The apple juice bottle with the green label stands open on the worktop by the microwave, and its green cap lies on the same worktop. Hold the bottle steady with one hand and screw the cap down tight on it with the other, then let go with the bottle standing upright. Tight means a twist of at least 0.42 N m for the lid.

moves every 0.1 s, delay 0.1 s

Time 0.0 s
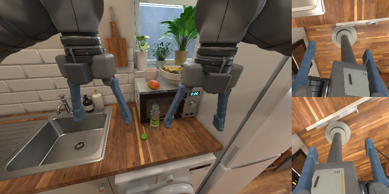C529 R531553300500600500600500492124e609514285 L469549302500600500600500493124e391513301

hold
R500504503501499500500 L501503504500493500500
R500509508503498500500 L503507511501482500494
R500517515506497501500 L505514521502464500500
R499525522509496502500 L508521530503447501492
R499531526512495502500 L509526536503435501500
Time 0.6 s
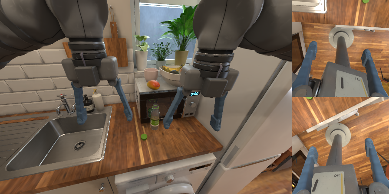C529 R531557304499600505600501495124e610516286 L470553307500600501597500525114e392515304

R499534529513494502500 L510529539503430502497
R498534530513493502500 L510530540503427503500
R498534531513493502500 L510530540503427503496
R498534531513493502500 L511531539502426504500e521521524
R498534531514494502500 L510532538502426504496
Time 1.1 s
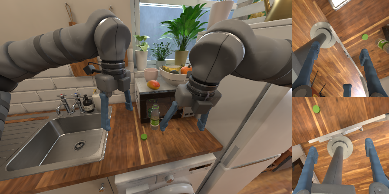C529 R530571316495597522600504505124e614525288 L475565323493600501531501595107e399521312

R497533531514494502500 L511533536501426504500
R496533531514494502500 L511534535500427504496
R496532532513493502500 L512535534499427504500
R496532532513493503500 L512536534498427503496e516540521
R496531532513493503500 L512537532498426503500e514546519
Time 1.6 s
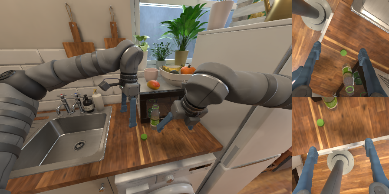C529 R529585329490591539599504515124e617535290 L479578337491599491434501575095e407533321

R495531532513494502500 L513538531498426502496
R494530533514494502500 L513540529497426502500
R494530534514494502500 L514541528497427501496
R493529534513494502500e505533503 L514542526497427500500
R492528535513493502500 L514543524497427499496
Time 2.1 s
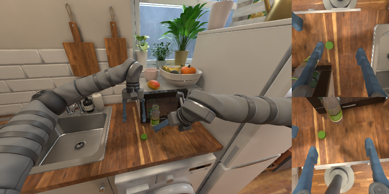C529 R527598344483581556597503525124e620546291 L485596350505598483404500471083e410554326

R491527535513493502500 L514545521497426498500
R491526536514493502500 L514547519497426497500
R491523534513494502500 L514544514498431497500
R491519530511495502500 L512539510498439497497e494549489
R492514524509496502500 L509530506499452498500e494533490
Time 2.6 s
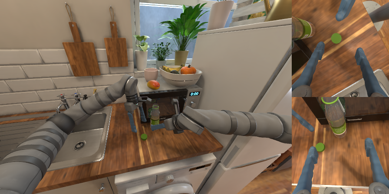C529 R523607357476571566594501533124e620558293 L491612356521597491461500408080e409580324

R494509517506497501500 L506522504499465498500
R496505511504498501500 L504514502500478499500
hold
hold
R500500501
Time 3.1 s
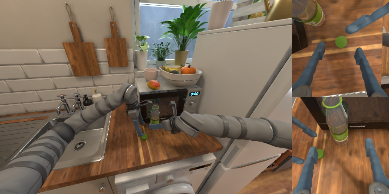C529 R522610361473567569593500536124e619562293 L492618357524597499493500400080e408586322

hold
hold
R499507503 L501505499
R497512508500500500482 L502511498500500500493
R492515519 L503520497
R488512531500500500460 L505527497500500500480
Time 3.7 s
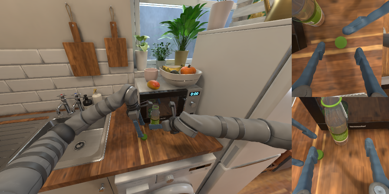C529 R521613364473567569593500536124e618564294 L493621357524597498493500400080e408588321

R484507540501500500460 L506531498e501515495
R484503542501500500472 L507532498500500500494e500511496
R487501534 L506526499
R490500524 L504520499
R494500514 L503513500
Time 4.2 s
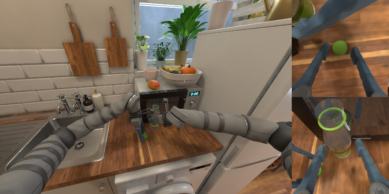C529 R515615379473567569593500536078e609566300 L495633356524597498493500400058e409593320

R497500509 L502508500
L501505500
R499500503500500500460 L501503500500500500460
R499500501500500500460 L500501500500498500460
R500500501500500500460 L500500500500496500460
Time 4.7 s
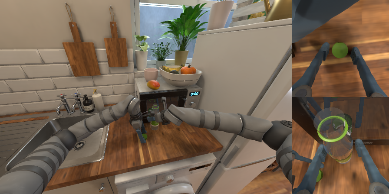C529 R514614380473567569593500536078e608566301 L496635356524597499494500400058e409594319

R500500500 L500500500
R500500500500500500460 L500500500500498500460
R500500500500500500490 L500500500500499500460
R500500500500500500490
R500500500500500500490
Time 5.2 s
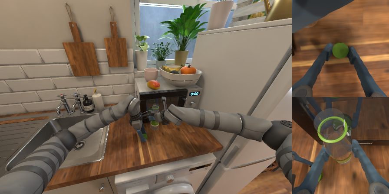C529 R514614381473567570593500536056e608566301 L496635356524597499497500400040e409595319

hold
hold
hold
hold
hold
L500494500
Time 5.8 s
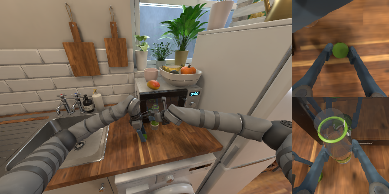C529 R514614381473567569593500536056e608566301 L496635356524597499497500400040e409595319

L500486500
L500473500500498500500
L500462501500495500500
L500453501500491500500
L500448501500487500500
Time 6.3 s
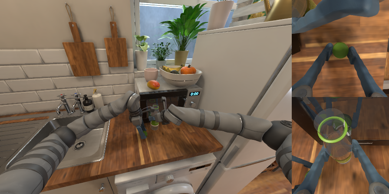C529 R514614381473567569593500536056e608566301 L496624356524597501502500400040e409589321

L501446500500482500500e501466510
L501445501500479500500e502463510
L501444501499476500500
R500500499 L501445502499476500500
R499500498 L502445503500475500500
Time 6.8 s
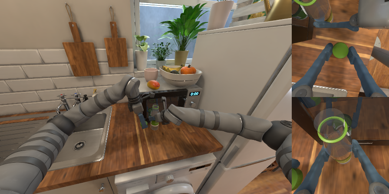C529 R514614381473567570593500536056e608566301 L496602357523597507530500405040e411575325

R497500496 L503445504500476500500
R494500494 L505445506500476500500e512457507
R491500492 L507446510500476500500e515454506
R489500490 L512451517500475500500e522455505
R489500489 L518458523500476500500
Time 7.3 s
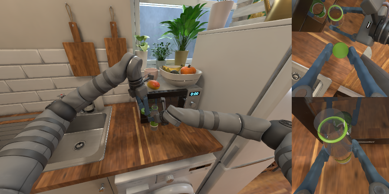C529 R512614378473567570593500536056e607566302 L498580360519597514561500421040e417557328

R489500488 L522471529501477500500
R489500489 L524484531501479500500
R490500490 L520496526501483500500
R492500492 L515503519501488499500
R494500494 L508508511
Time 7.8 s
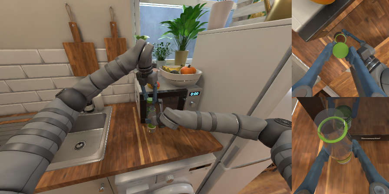C529 R508614374473567570593500536056e605565303 L506573371514597519580500440040e430549330

R496500496 L504511505
L501510502
L500508500
hold
L500502500
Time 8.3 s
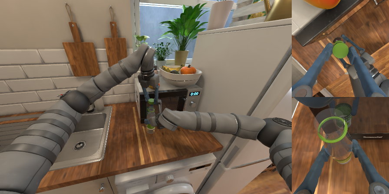C529 R507614373473567570593500536056e604565304 L507576372514597520581500442040e430552330

hold
hold
L500506500
L499512499
L499518499
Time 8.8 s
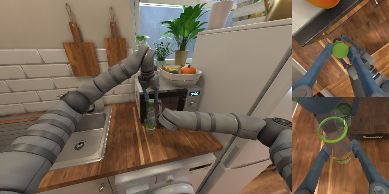C529 R507614373473567570593500536056e604565304 L508578372514597520581500442040e430553330

L499519499
L500518499
L500516500
L500513500
L500511500
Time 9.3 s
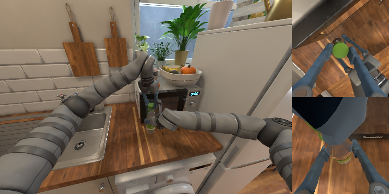C529 R507614373473567570593500536056e604565304 L507585372514597520581500442040e429559330

L500509500
L500508500500501500500
L500506500500511500500
L500504500500524501500
L500502500498543503500
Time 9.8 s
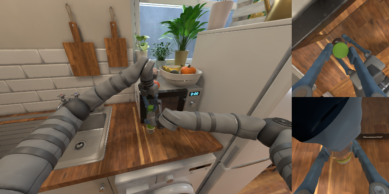C529 R507614373474567570593500536056e604565304 L507588372516597518575500434040e427561330

L500502500497558506500
L500502500496568510500
L501502500497572514500
L501502500500574516500e530460498
R499500500500500500500 L501502500502574515500
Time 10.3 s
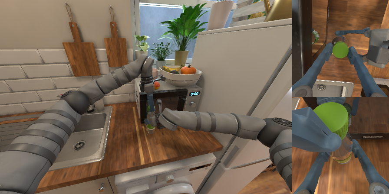C529 R507614373473567569593500536056e604565304 L508588372511599500496501400040e433549330

L500502500504574511500
L500502500503574507500
L500502500502575503500
L500502500501575502500
L500502500501574501500
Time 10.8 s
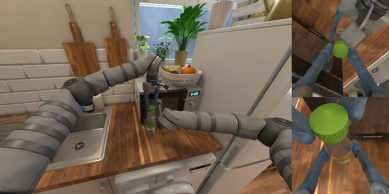C529 R507614373474567569593500536056e604565304 L507588372501600499412500453039e438539329

L500502499501574501500e500491498
L500502499501574500500
L500502499501574500500
L500502499500574500500
L500502500500575500500
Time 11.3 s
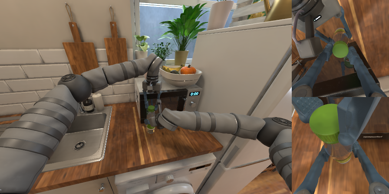C529 R507614373474567570593499536056e604565304 L507588372500600500415500552039e437535327

L500502500500575500500
L500502500501574500500
L500502499501574500500
L500502499500573500500e498496499
L500502500500570500500
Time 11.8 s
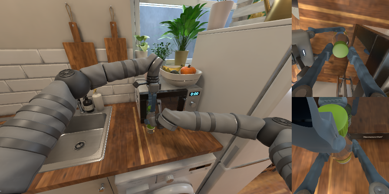C529 R507614373474567570593499536056e604565304 L507588371500600500501500600039e438531326

L500501500500564500500
L499501500500551499500
L499501500500537499500
L499501500500523499500
hold
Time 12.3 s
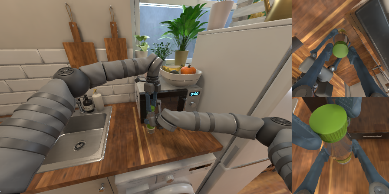C529 R507614373475567570594500533056e603565304 L507588371500600500562500579039e438530326

hold
hold
hold
R500500500500497500529 L501501500500503500528
hold
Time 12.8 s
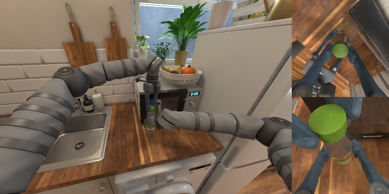C529 R507614373475567570594500533056e603565304 L507588371500600500564500577039e438530326

hold
hold
hold
hold
R500500499499499500503 L500499500501500500504
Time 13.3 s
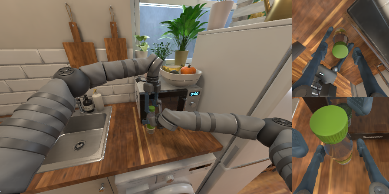C529 R507614373474567570594500535085e604565304 L507589371500600500566500575067e438530326

R502499493 L500494500
R505498486500500500509 L499486499500500500508
R510495474 L498474497
R514493465500500500508 L497464494500500500509
R517492457 L495458489
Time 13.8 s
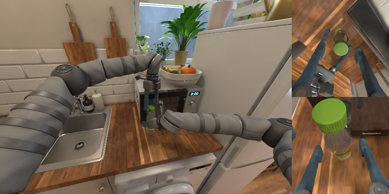C529 R509613366473567570593500536105e608564301 L507582371500600500566500575088e438526324

R518492455500500499507 L492458483500500500507
R517493456 L489464479
R515493460500500500503e517482487 L488470476500500500503
R512494468499500500500e513481490 L489479478
R509496477e508482493 L491487483
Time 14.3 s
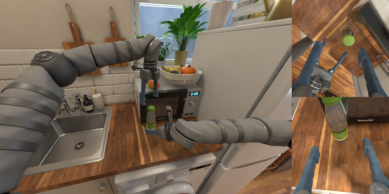C529 R516610349473566570593500536115e616558296 L503568363500600501566499575098e432517320

R505498487e504488496 L495494490
hold
hold
hold
hold
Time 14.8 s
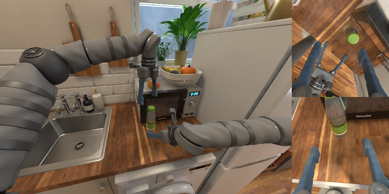C529 R517610346473567569593500536115e617555295 L502566360500600500566500575098e430516319

hold
hold
hold
hold
hold
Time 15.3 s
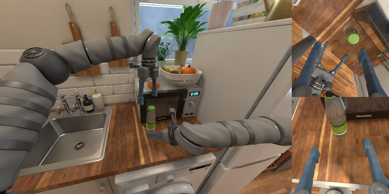C529 R517610346473567569593500536115e617555295 L502566360500600500566500575098e430516319

hold
hold
hold
hold
hold
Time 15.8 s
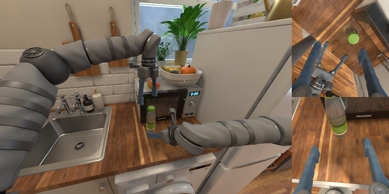C529 R517610346473567569593500536115e617555295 L502566360500600500566500575098e430516319

done
